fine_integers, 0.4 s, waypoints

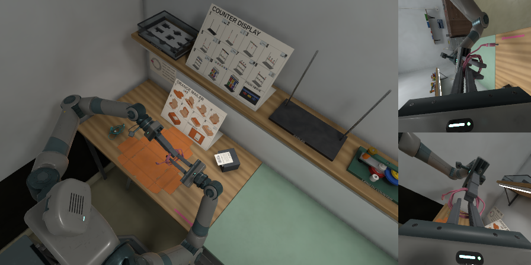R 535 15 1215, 0 100 0, 94 0 33, 22. L 533 -7 1252, 0 -92 -38, 0 38 -92, 6. Base. Camera 70 -391 2308, 49 29 -82, 64 -76 11
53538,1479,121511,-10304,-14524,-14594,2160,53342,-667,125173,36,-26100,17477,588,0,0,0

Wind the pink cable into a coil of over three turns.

53566,1333,121332,-10289,-14538,-14602,2169,53335,-632,125416,24,-26073,17564,0,3,1,2
